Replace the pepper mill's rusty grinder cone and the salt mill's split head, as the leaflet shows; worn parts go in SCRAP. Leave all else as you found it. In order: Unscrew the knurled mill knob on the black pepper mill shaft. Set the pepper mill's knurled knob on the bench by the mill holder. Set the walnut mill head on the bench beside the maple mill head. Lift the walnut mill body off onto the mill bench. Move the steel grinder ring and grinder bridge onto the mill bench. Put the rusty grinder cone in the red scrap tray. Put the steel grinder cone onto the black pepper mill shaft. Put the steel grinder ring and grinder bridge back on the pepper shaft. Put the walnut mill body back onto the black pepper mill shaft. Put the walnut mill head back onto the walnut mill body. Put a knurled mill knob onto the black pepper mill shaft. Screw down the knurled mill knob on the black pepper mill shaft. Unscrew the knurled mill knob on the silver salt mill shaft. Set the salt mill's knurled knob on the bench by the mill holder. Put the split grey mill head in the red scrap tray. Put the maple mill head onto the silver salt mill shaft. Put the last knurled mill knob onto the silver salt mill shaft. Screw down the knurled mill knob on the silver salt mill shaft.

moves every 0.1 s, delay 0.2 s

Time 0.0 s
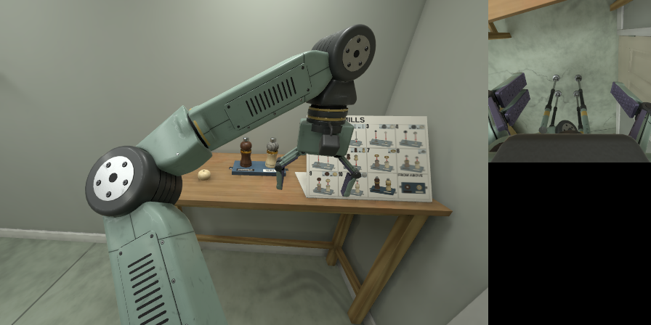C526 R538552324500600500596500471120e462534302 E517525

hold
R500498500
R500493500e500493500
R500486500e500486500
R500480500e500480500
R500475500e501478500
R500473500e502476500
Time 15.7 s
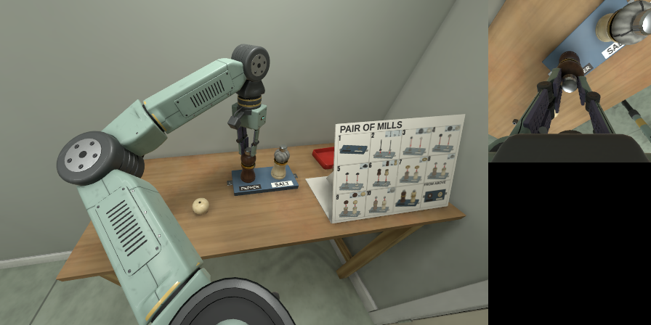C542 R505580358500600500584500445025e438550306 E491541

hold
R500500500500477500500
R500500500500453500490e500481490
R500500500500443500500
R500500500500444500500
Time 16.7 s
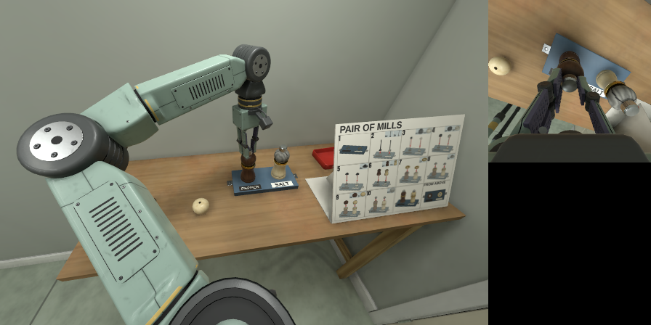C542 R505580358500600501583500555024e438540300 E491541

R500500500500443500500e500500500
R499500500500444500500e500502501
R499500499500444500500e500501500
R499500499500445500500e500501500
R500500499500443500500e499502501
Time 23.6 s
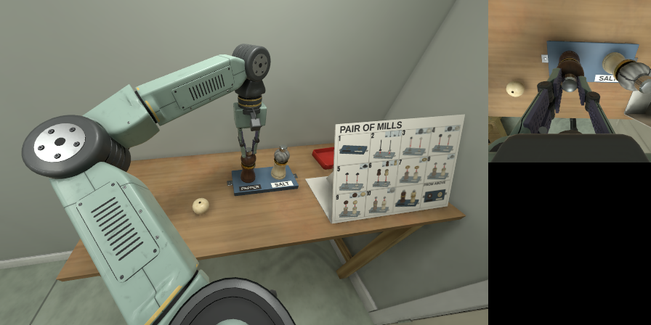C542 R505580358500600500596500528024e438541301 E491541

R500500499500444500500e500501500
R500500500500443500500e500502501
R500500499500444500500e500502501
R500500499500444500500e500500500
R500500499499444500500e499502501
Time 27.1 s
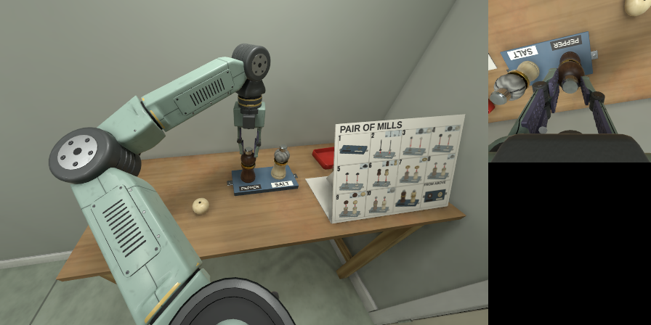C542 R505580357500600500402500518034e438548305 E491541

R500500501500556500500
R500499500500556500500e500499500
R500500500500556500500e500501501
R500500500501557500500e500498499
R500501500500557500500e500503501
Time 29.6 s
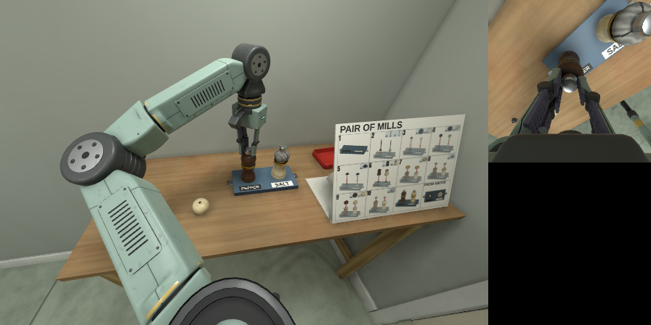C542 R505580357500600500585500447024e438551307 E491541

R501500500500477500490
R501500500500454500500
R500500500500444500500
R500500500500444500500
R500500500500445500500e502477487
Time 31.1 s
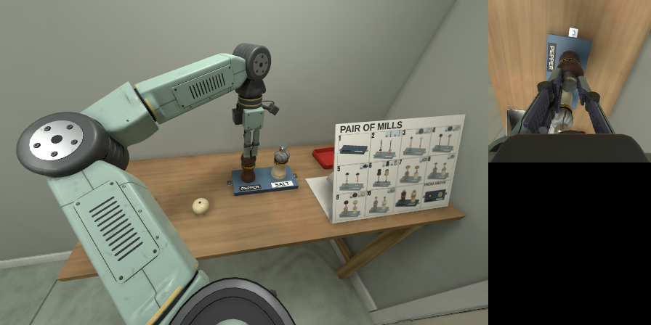C542 R505580358500600501472499596024e439539300 E491541

R500500499499443499500e500500500
R500500498499444499500e499502501
R500500498500443500500e499501500
R500500498500444500500e500501501
R500500498499445499500e499503501
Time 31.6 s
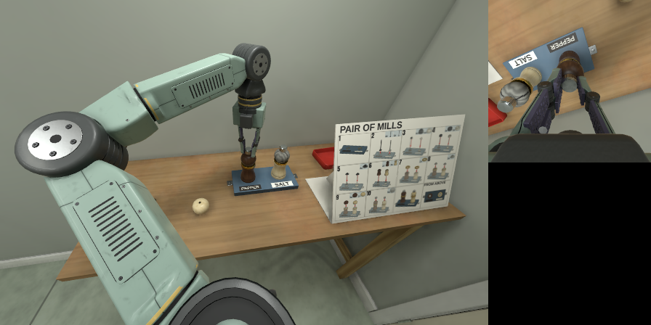C542 R505580358500600501401500513024e439539300 E491541

R501500498499444499500e500500500
R501500499500444500500e500502501
R501500499500443500500e500498498
R501500499500444499500e500500500
R501500499500443499500e500495497
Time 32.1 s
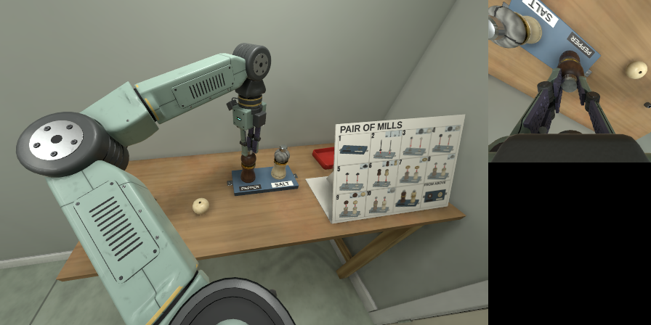C542 R505580358499600501438500422024e439539300 E491541

R501500499500447499510e501493496
R501500499500467499500
hold
R500500500500498500500
R500500500500504500500
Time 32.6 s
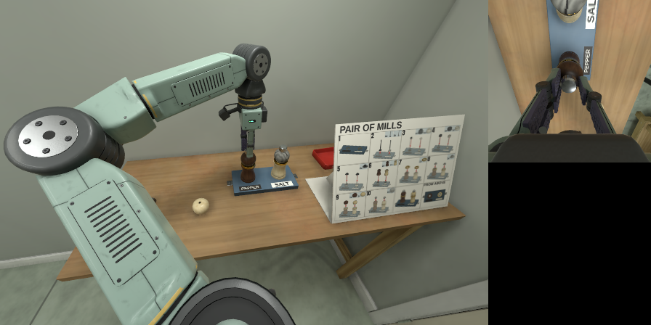C542 R505580357500600500515500401031e439537298 E491541

R500500500500524500500e498513507
R500500500500544500500
R500500501500554500500
R500500500500556500500
R500500500500556500500
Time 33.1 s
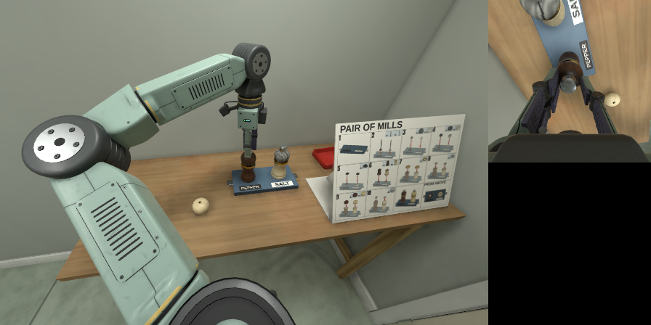C542 R505579357500600500472500404034e438541301 E491541

R500500500500556501500e500508505
R500500500500556501500e500502502
R500500500500557500500e500499500
R500500500500557500500e499502500
R500500500500556500500e500499499
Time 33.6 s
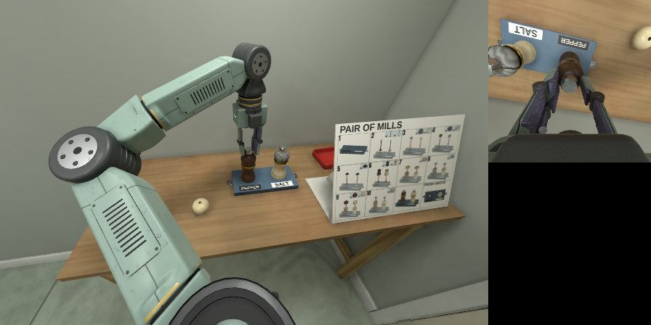C542 R505580357500600500403500476034e438548305 E491541

R501500500500556500500e500502501
R500500500500557500500e500500500
R500500500500557500500e500497498
R500500500500556500500e500498499
R500500500500556500500e499499499
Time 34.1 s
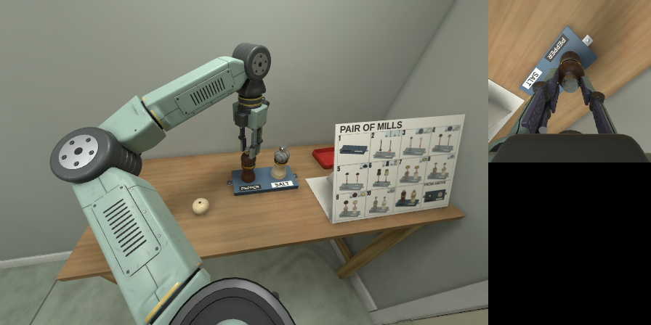C542 R505580357500600500431500572034e438548305 E491541

R500500500500556500500e499501500
R500500500500557500500e500500500
R500500500500557500500e500502501
R500500500500556500500e500500500
R500500500500556500500e500502501
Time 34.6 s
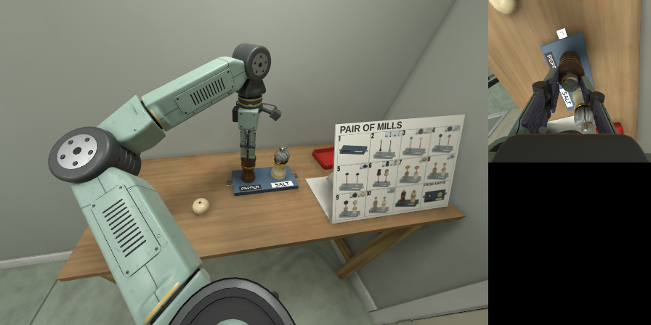C542 R505580357500600500527500596034e438548305 E491541

R500500500500556500500e500500500
R500500500500557500500e500500500
R500500500500556500500e500496498
R500500500500555500500e500502501
R500500500500556500500e500502501
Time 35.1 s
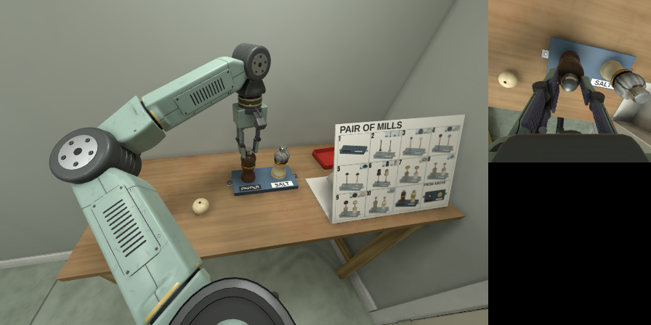C542 R505580357500600500597500525034e438548305 E491541

R500500500500552500500e500501500
R500500500500534500500
hold
hold
R500500500500500500482
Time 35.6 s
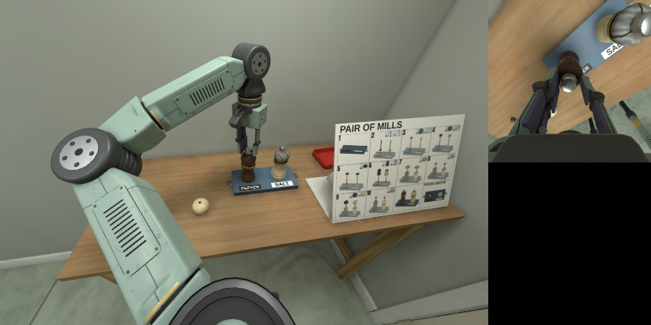C542 R505579357500600500585500447034e438548305 E491541

hold
hold
hold
hold
hold
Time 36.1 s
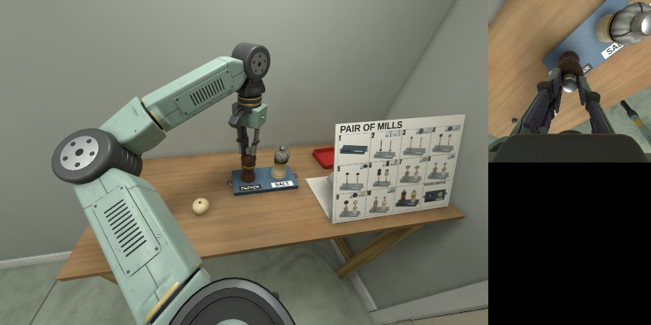C542 R505579357500600500584500446025e438549305 E491541

hold
hold
R500500500500477500500
R500500500500453500500
R500500500500445500500e502477488
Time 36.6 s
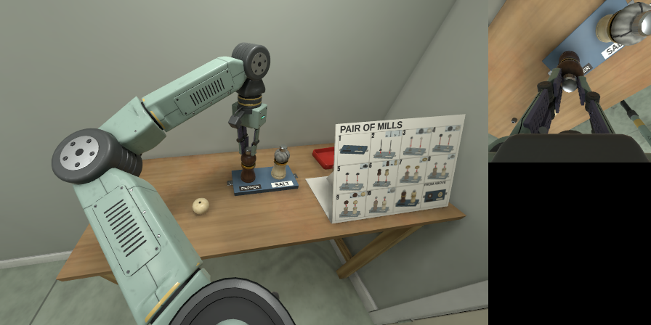C542 R505579357500600500586500450024e438549305 E491541

R500500500500444500500
R500500500500443500500e502485492
R500500500500444500500e502493497
R500500500499444500500e501500501
R500499499499444500500e500500500
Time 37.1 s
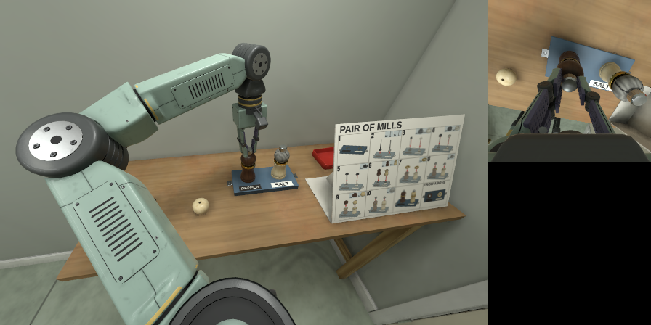C542 R505580358500600500588500548024e438539300 E491541

R500499499500444500500e500500500
R500499499500444500500e500502501
R500499499499444500500e500500500
R500499499499443500500e500501501
R500499499500443500500e500500500
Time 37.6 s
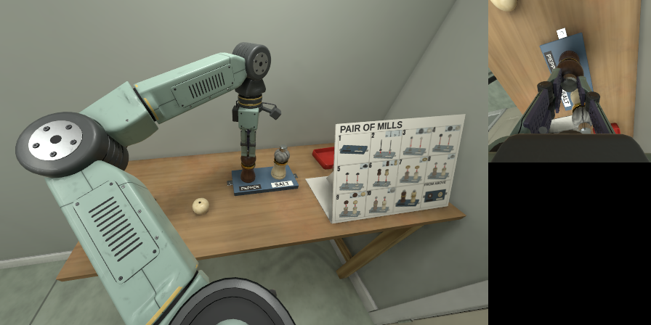C542 R505579358500600501503499600024e438539300 E491541

R500499499499443500500e500501501
R500499498499444500500e500497498
R500499498500443500500e500498498
R500499498500444500500e500501500
R500499498499444499500e500499500
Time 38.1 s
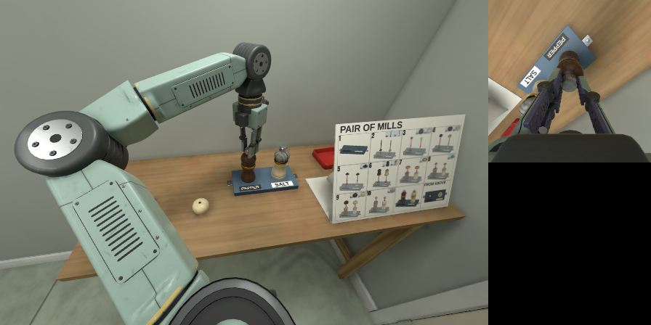C542 R505579358500600500421499561024e439539300 E491541

R500499498499445499500e499501501
R501498498500443500500e500500500
R501498498500443500500e500501500
R501498499500444499500e500502501
R501499499499443499500e500499500
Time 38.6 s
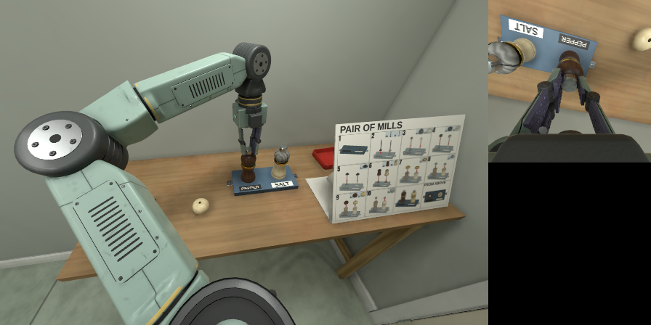C542 R505579357499600501412500453024e439539300 E491541

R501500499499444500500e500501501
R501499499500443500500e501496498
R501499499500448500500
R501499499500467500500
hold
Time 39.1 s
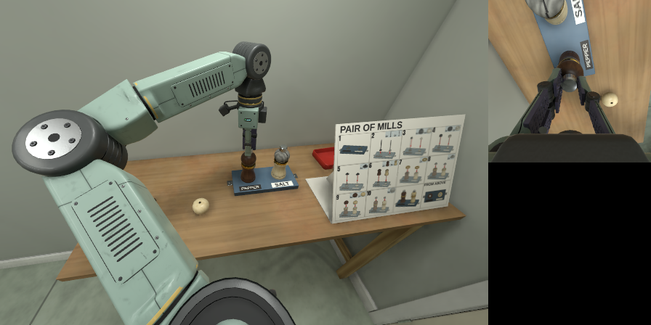C542 R505579357500600500496500400024e439538299 E491541

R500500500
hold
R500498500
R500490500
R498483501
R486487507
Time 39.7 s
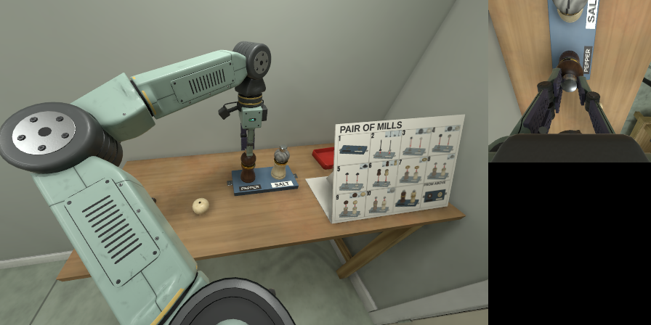C542 R505579357500600500515500401024e440535298 E491541

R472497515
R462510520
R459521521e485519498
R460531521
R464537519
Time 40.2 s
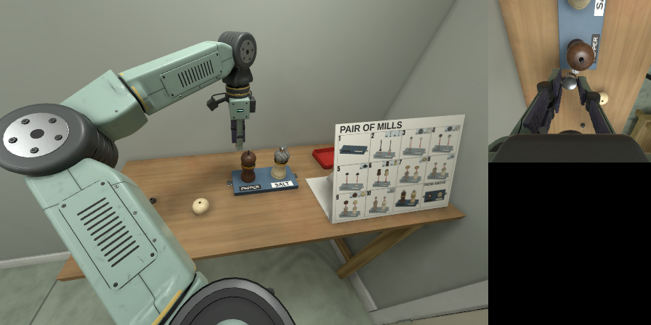C542 R495576363500600500515500401025e438535296 E491541

R471543515
R478547512
R485548508
R491545505
R495536502
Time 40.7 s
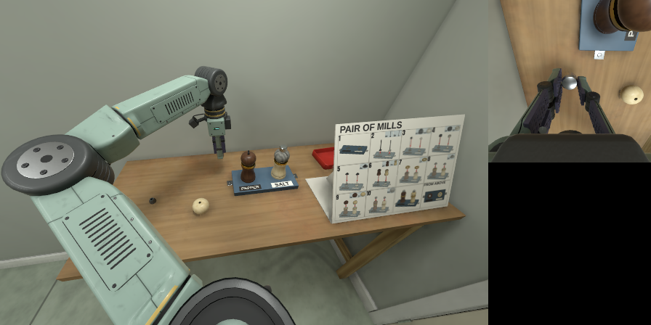C542 R478596372500600500515500401024e430548296 E491541

R499527500
R500517500
R500510500500500500516
R500507500
hold
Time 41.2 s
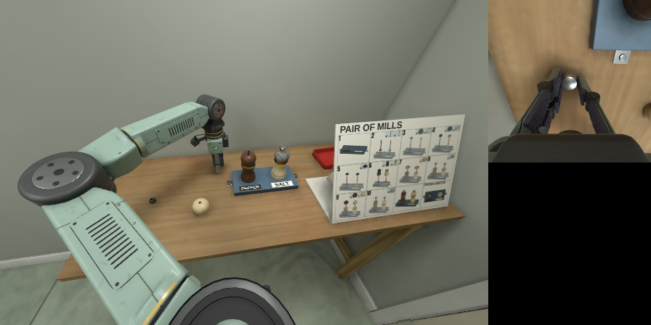C542 R475613373500600500515500401024e428555296 E491541

hold
hold
hold
hold
hold
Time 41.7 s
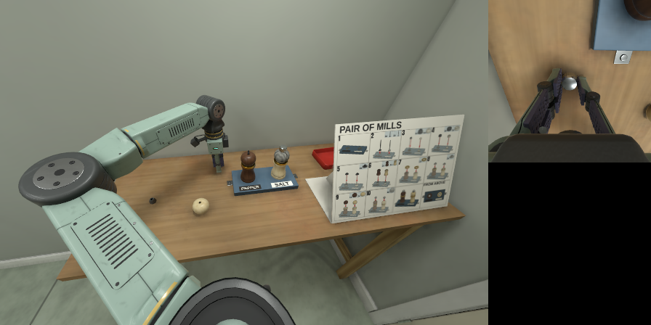C542 R475613374500600501515501401024e427556297 E491541

hold
hold
R500500500
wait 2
R500487500e500498499
R501472499500502500535
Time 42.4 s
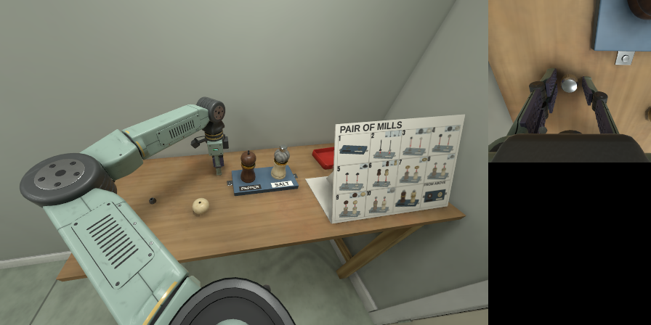C542 R475615373500600500515500401040e427556296 E491541

R504460498500504500500
R508454497500506500500
R514452493500507500500
R519455490500507500500
R524460487500507500500
